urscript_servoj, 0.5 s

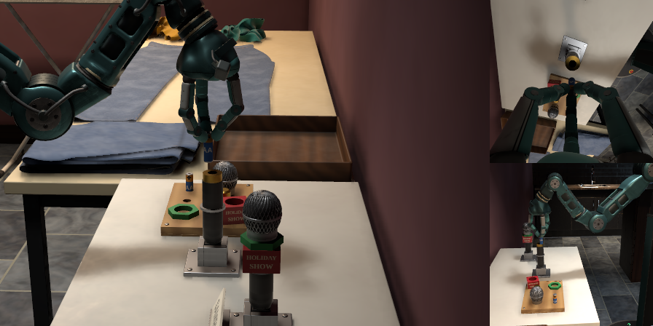R joints 12 42 101 -16 -104 -165, 569 -129 220, 0 0 -100, -81 58 0, 9, tips 0 -12 152, 11 6 151, -11 7 152. Torso joints 662. Base. Camera 157 -1304 605, 35 87 -33, 93 -37 1
servoj([0.2027, 0.7247, 1.7651, -0.2718, -1.8226, -2.8802])
rq_move(240)
set_thumb([0.000, -0.012, 0.152])
set_index([0.011, 0.006, 0.151])
set_middle([-0.011, 0.007, 0.152])
set_torso([0.662])
set_base([0.000, 0.000, 0.0000])

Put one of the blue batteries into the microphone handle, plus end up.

servoj([0.2608, 0.7324, 1.7440, -0.2670, -1.8091, -2.8900])
rq_move(255)
set_thumb([0.000, -0.001, 0.146])
set_index([-0.004, -0.002, 0.142])
set_middle([0.004, -0.002, 0.142])
set_base([0.000, 0.000, -0.0001])
